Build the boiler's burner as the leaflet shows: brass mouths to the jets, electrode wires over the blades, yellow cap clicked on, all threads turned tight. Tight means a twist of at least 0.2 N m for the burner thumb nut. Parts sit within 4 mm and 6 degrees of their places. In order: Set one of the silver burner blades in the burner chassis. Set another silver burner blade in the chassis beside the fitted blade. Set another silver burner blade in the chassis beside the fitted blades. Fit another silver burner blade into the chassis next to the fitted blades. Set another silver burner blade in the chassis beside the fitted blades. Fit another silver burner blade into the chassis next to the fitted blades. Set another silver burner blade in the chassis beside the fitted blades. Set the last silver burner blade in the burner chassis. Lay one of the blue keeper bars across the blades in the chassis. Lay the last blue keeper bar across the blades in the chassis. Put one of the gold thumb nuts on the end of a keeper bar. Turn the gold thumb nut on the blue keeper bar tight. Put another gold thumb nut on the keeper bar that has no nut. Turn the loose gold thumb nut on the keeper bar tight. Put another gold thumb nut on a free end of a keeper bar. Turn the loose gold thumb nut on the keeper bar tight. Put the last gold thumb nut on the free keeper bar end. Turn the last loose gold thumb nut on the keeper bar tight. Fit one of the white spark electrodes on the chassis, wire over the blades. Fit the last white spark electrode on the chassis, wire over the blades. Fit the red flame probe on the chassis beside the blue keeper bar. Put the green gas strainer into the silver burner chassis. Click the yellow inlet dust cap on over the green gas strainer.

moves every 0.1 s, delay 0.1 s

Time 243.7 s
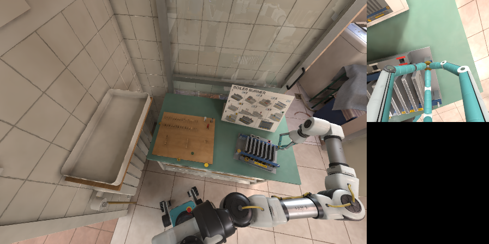C560 R668728333500600500551500414009t500489699i509505700m490506700e643651246

R499500498500459500500e500504503
R499504498500477501500
R500505499500498501500
R500504499500518500500
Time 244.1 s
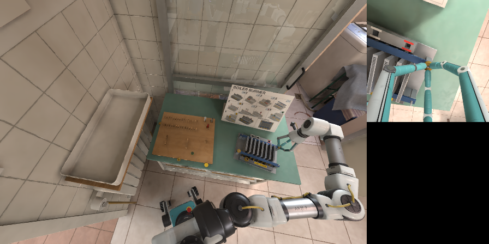C560 R668729333500600500588500453009t500489699i509506700m490505700e643652246

R499504499500537500500m501500500
R499504499500553500500e500502504
R499504499500564500500e500503505
R500504499500569500500e500503505
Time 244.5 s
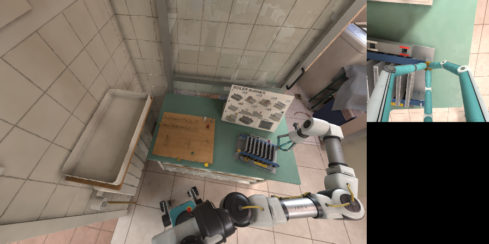C560 R668729333500600500568500427008t500489699i510504699m492506699e644651247

R500504499500570500500i498502501m499498501e500501505
R499504499500570500500i498503501e500500505
R499504498500571500500i497505501m498496501e500499504
R499504498500571500500i497507501e500500504
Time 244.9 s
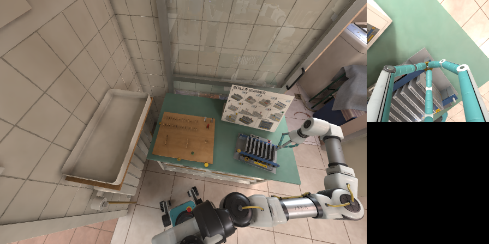C560 R669729334500600500495500400008t500489699i510501699m493508699e644652247

R499504499500571500500i498508502m496495502e500500504
R499504499500571500500m495495502e500501505
R499504499500571500500t500502500i500508502m493493502e500500505
R499505499500571500500i501508502m492495502e500500505
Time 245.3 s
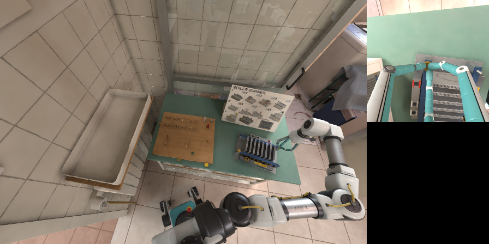C560 R669729334500600500423500436006t500488700i507503699m495506699e644651247

R499505499500571500500t500503499e500500505
R499505499500571500500i502508502m492497502e500500505
R499505499499571500500i502509502m492498502e500500506
R499505499500571500500i503509503e500500505
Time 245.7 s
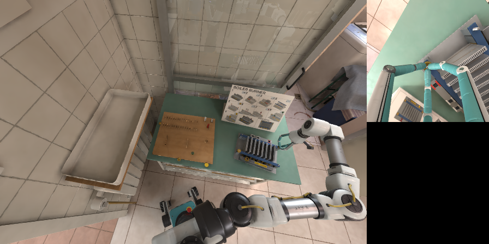C560 R669729333500600501401500514005t500488700i507503699m493504699e644650246

R499505500500570500500t500503500i504509503m491499503e500500505
R499505500500570500500t500504499e500501505
R500505500500566500500i505509503m491499503e500500505
R500505500500557500500m491499503e500501506
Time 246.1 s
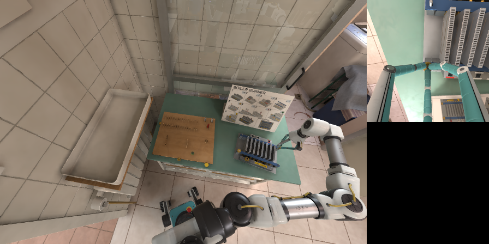C560 R669729333500600500442500582006t500489700i507505699m492504699e644650247

R500505500500542500500
R500505500500524500500i505508503m490499503
hold
Ri505508503
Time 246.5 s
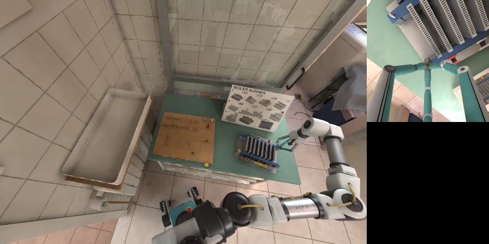C560 R669729333500600500493500600007t500489700i508506699m492504699e644649247

Rm491500503
Rt500504499
R500506500499506500500i505505503
R500506500499514500500m492501503
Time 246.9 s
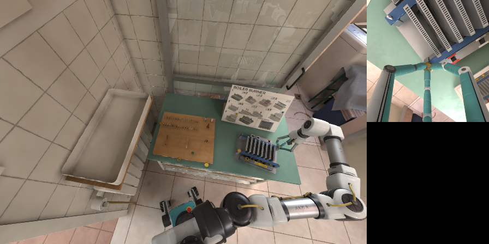C560 R669729334500600501495499600009t500489700i509508699m490504699e645649247

R500505500499517500500i505504503
R500503499500513500500i505504503
R500502499i505504503m492501503
Ri500499500
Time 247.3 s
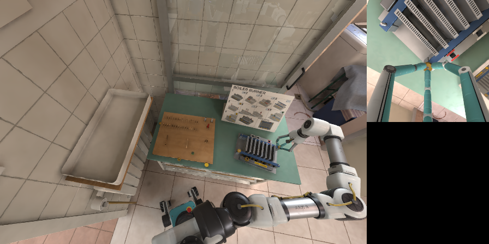C560 R669729333500600500511500599013t500489700i513511702m491505699e644649247

Rt500504499i496495498
hold
Rm493501503
R500502499t500501500i499499499m494502503
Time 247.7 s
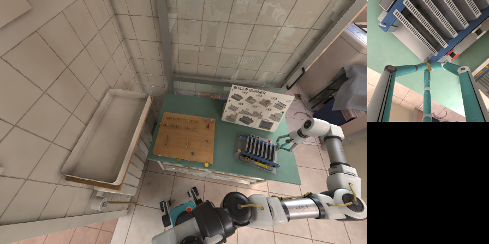C560 R669729333500600501511499599008t500492699i510506700m489504700e644649246

R500501498t500492500i504502499m490505502
R500498498t500486500i509505499m484510502
R500497498499492500500t500486501i510505500m481512502
R500496499500476500500m486509501
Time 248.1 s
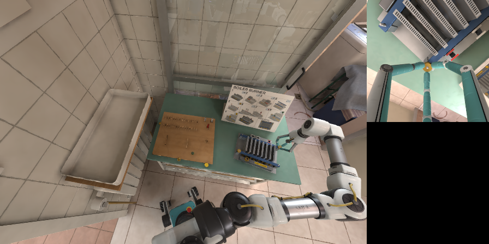C560 R668729333500600500511500599026t500482699i515509699m479509701e644648246

R499496499500457500500t500497500m502501498e500504504
R499497499500441500500m508497498e500505504
R499498498500431500500
R499498499500427500500e500504504
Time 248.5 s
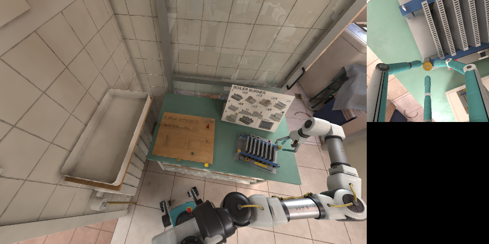C560 R668728333500600500460500592035t500477699i519511699m478512700e643649246

R499498498500426500500
R499498499500426500500m501500500e500505504
R499499499500425500500
R499499499500425500500e500505504
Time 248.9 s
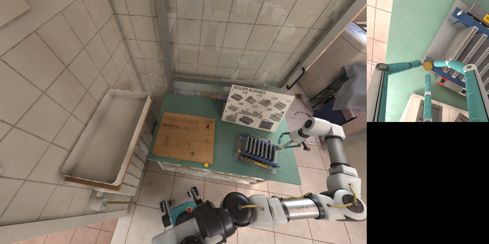C560 R668728333500600500404500528033t500477699i520511699m480512700e643649245

R499499498500430500500
R499499499500438500500
R499501499500453500500
R500505499500473500500
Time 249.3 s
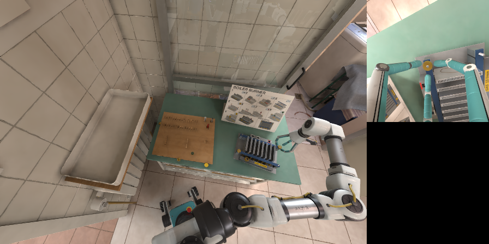C560 R668728333500600500413500450033t500477699i520511699m480512700e643650246

R500508498
R500507498
R500504499e500506504
hold
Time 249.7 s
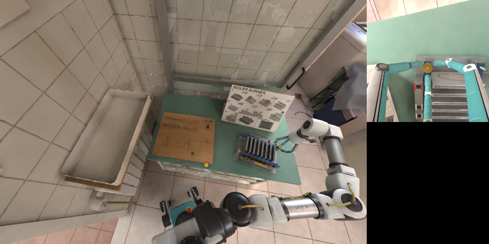C560 R668731333500600500423500437033t500477699i520511699m480512700e643650246

hold
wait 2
Rt500502500i498499500m503498500
Rt500504500i496498500m505497500
R498498499t500504500i496498500
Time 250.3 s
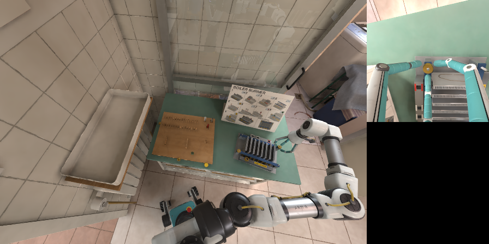C560 R668731333500600500422500437032t500477699i519511699m481511700e643651246

Rt500504500i496498500m504498500
Rt500504500i497498500m503498500
Rt500506498i491495497m510494496
Rt500515494i479488491m522487490
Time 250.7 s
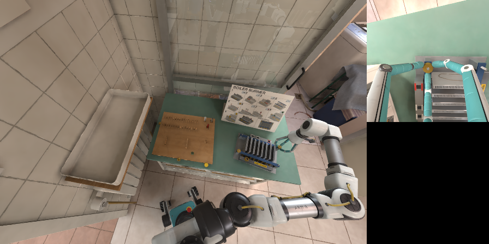C560 R668731333500600500422500437021t500483699i515508699m486508699e643651246

Rt500522491i470483486m530483485
Rt500520492i472485487m527484487
Rt500521492i470484486m529482486
Rt500521492i468484485m530481485
R499499498500505500500t500522491i467483484
R499499498500511500500
R499500498500515500500
R499501498500516500500t500523491i466484484m531479484
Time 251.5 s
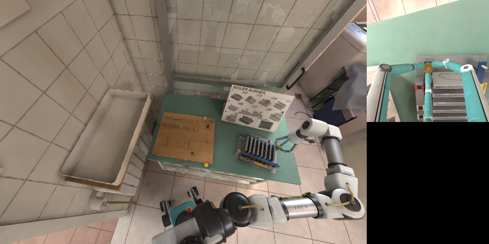C560 R668732333500600500419500441018t500485698i514507699m487509699e643651246

R499501498500517500500t500525490i464484482m532478482
R499500498500516500500i462484481m532477482
R499500498500512500500i462484482
Rt500526490i461484481m532476482
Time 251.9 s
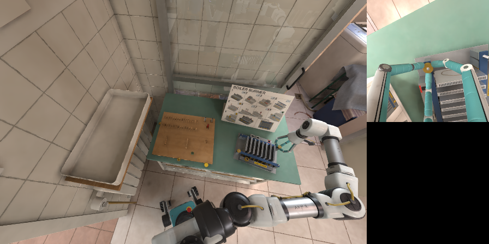C560 R668732333500600500410500457018t500485698i515506699m488509698e643650247

hold
hold
R499500498500504500500
R499500498500509500500i461485481m531475482
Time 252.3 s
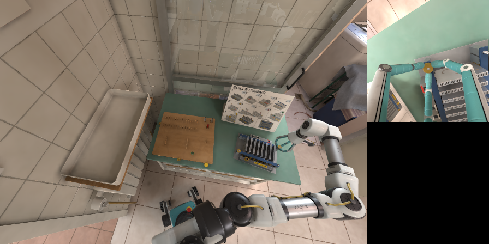C560 R668732333500600500407500462018t500485698i515506699m488509698e643650246

R499500498500512500500e500505504
R499500498500513500500
Ri460486481
R499500498500505500500
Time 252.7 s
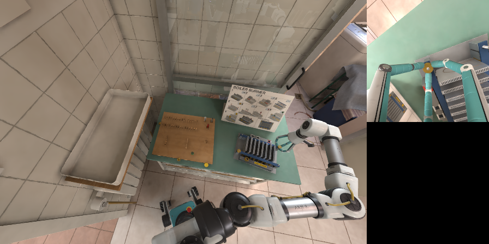C560 R668732333500600500404500473018t500485698i515506699m488509698e643651246

Ri460487481m530474482
hold
hold
R499500498500503500500i460487481m531472482
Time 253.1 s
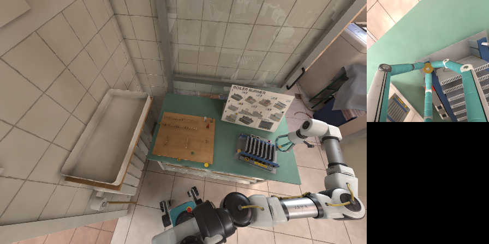C560 R668732333500600500403500477018t500485698i514506698m488509698e643651246

R499500499500506500500
R499500499500509500500
R499500499500509500500i460489482m532471481
hold
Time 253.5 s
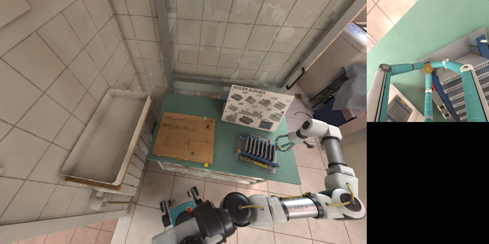C560 R668732333500600500401500483018t500485698i514505698m488510699e643651246

Ri460490482m530470481
hold
Rt501525490i460492482m529469481
hold
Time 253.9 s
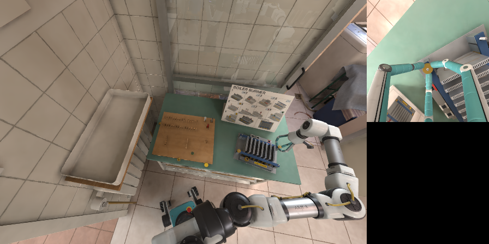C560 R668732333500600500401499487018t500485698i514505698m487510699e643650246

R499500500500501499500
R499500500500504499500i460492482m529468481
R499500500500506500500t501526490i462488482m530467480
R499500498500508500500t501527489i482476488m533477481
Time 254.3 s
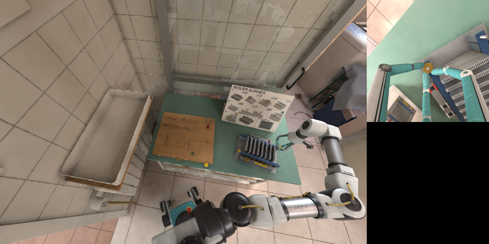C560 R669732333501600500401501489015t500487697i485508688m491492694e643650246

R495498497500508501500t500522493i502486500m526501492
R495497498500506500500t500495504i529507513m492517507
Ri528507512
hold
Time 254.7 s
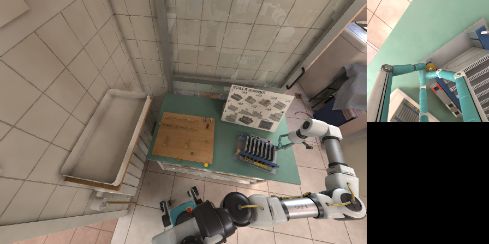C560 R668732333500600500400500497012t500487698i488505690m491492696e643650246

Ri528504509m499511502
Ri529508510
R500499499500500500500i532509511m502503500
Ri535510511
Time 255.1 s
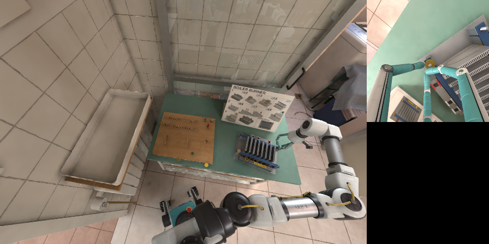C560 R668731334500600501400500498011t500485700i496503692m486507699e644650246

Ri536510511
Ri536511510
Ri536512509
Ri537513509
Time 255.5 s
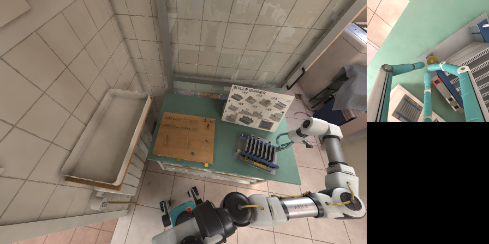C560 R668730335500600501400500498012t500485700i506503696m486507699e644650247

R500504494i537515509
Ri537515509
Ri536516508
Ri536517508
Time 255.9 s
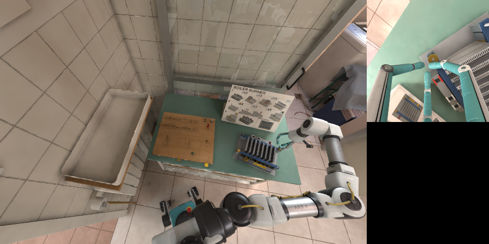C560 R669729335500600501400500498015t500485700i510503698m486507699e644650247

hold
Ri535518507
hold
Ri533519507
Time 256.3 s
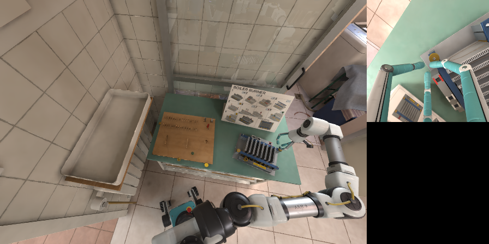C560 R669729335500600501400500498017t500485700i513504698m486507699e644650247

hold
Ri531519507
Ri529519507
Ri528519507
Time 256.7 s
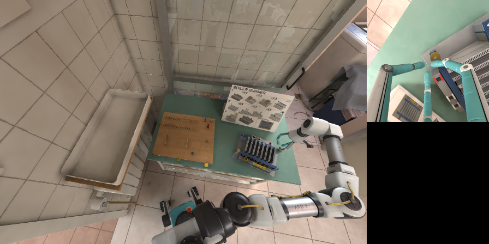C560 R669729335500600501400500498019t500485700i515505698m486507699e644650247

Ri527520507
Ri526520506
Ri525520506
Ri523520506
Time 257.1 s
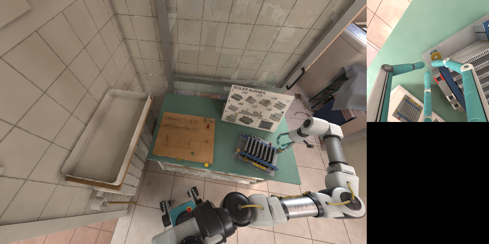C560 R669729335500600501400500498020t500485700i517506699m486507699e644650248

Ri522519506
Ri520519506
Ri519519506
Ri518519506
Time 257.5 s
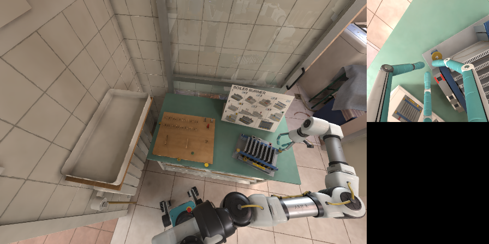C560 R669729335500600500400500498021t500485700i518507699m486507699e644650248

R498505497i517519506
R498500497i516518506
R498495497i516515506
R498491497i514514505
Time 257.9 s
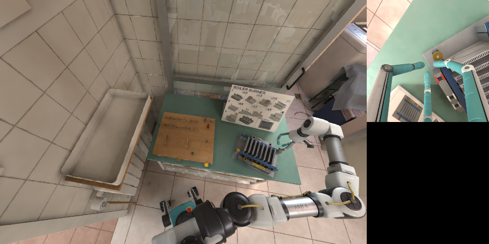C560 R669729334500600500400500498022t500485700i518511701m486507699e644650247

R497489497i512513504
Ri505502500
R499494498i489489496
Ri485485495
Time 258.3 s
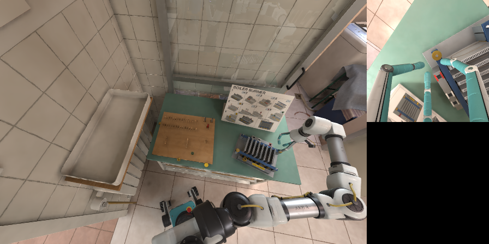C560 R668726334500600500400500498033t500485700i529523705m486507699e643649246

Ri486487495
hold
Rt500495500i501500499m496503500
Rt500492500i506503500m494504500
